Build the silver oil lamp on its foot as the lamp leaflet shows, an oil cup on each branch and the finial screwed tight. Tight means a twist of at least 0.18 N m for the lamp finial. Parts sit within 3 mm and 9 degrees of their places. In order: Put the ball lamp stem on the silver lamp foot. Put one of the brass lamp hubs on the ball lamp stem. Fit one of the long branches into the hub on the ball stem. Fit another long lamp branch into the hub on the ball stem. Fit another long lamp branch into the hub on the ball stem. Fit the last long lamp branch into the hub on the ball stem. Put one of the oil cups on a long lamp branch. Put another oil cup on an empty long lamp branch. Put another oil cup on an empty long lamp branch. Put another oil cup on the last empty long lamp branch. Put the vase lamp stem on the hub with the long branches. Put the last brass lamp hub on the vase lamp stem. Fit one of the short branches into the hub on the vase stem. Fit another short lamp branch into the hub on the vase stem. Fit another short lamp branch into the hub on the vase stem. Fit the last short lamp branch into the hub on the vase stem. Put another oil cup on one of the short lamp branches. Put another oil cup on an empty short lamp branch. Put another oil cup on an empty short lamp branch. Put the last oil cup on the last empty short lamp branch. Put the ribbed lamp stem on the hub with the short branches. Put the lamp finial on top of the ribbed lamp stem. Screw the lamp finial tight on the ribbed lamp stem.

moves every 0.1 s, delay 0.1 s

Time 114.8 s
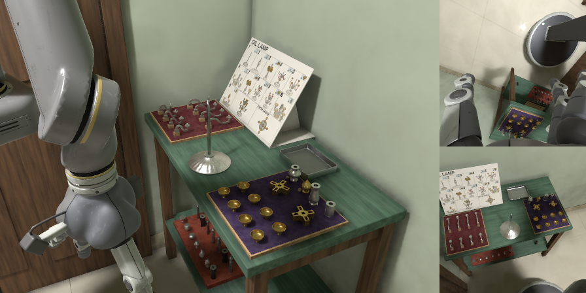C531 R464617356500600501425499567152t500407676i530625657m500590678r470625657e425472407

B552503566
B547503560
B539502550
B529501536
R498500497 B517501520
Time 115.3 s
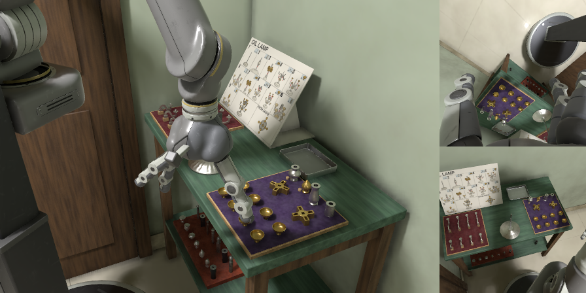C531 R494617402499600500412499547152t500407676i530625657m500590678r470625657e444472443

hold
R499500497
hold
hold
hold
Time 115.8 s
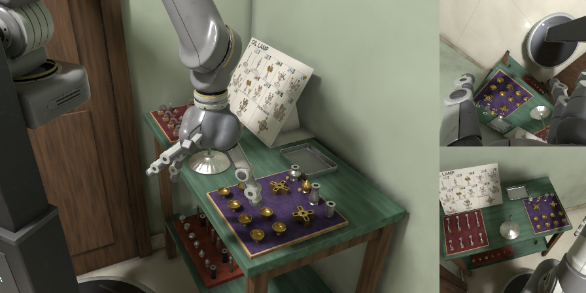C531 R496617409500600501410499544152t500407676i530625657m500590678r470625657e446472449

hold
R499499499
hold
hold
R502500503500496500500t500502500m500498500
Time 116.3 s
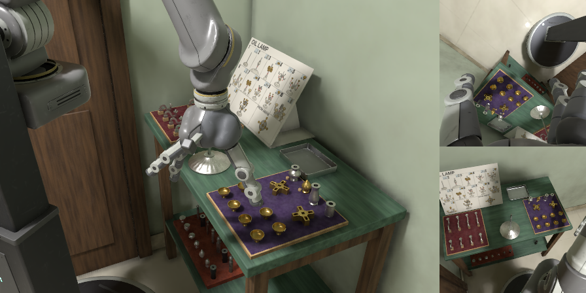C531 R497616409500600501410499544152t500407676i530625657m500590678r470625657e446472448

R505501507500492500500t500511500m500489500
R508501511500488500500t500512500m500488500
R510501513500485500500t500510499m500490499
R510501514500483500500t500508499m500490499
R510502514500483500500t500507500m500489500
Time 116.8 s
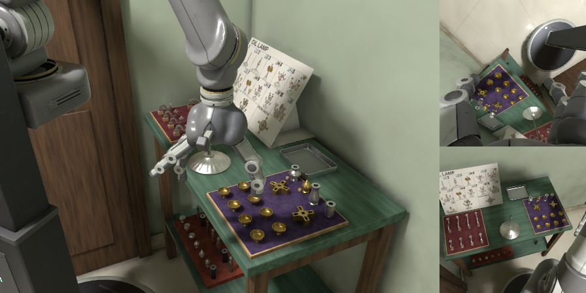C531 R500617413499600500404499528134t500419676i530625657m500577678r470625657e447472449

R511502514500483500500t500507500m500488500
R511502515500483500500t500507500m500488500
R510502515500483500500t500507500m500488500
R509502514500483500500t500508499m500488500e501501498
R510501514500484499500t500508499m500488500
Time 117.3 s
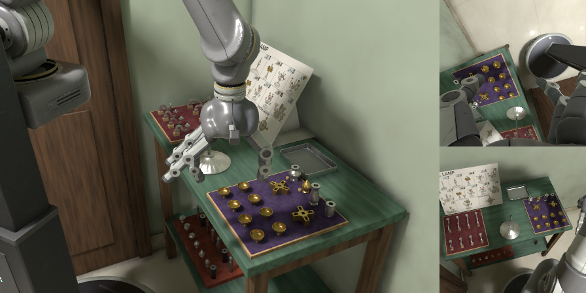C531 R506618421499600500400499494106t500430676i530625657m500559678r470625657e449474451

R510500514500484499500t500509500m500488500
R510500515500483500500t500509500m500489500
R511500514500483500500t500510500m500495500
R511501514501483500500t500510500m500496500
R510501514501483500500t500510500
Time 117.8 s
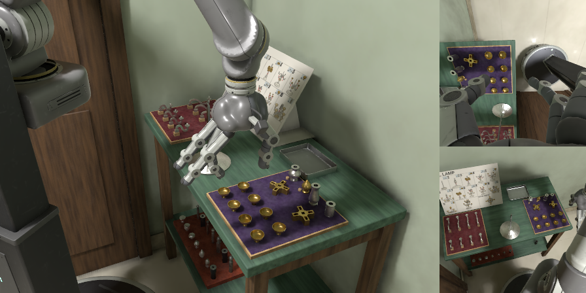C531 R512618430499600500409499459076t500443676i530625657m500543678r470625657e450475451

R510501514500483500500t500511500
R511502515500484500500t500502500i500499501m500495499r500499501
R511502515500484500500t500510499i500495505m500481496r500495505
R510502514500483500500t500501500i500500501m500499500r500500501
R510501514500483500500t500512498i500497502m500490498r500497502e503503497
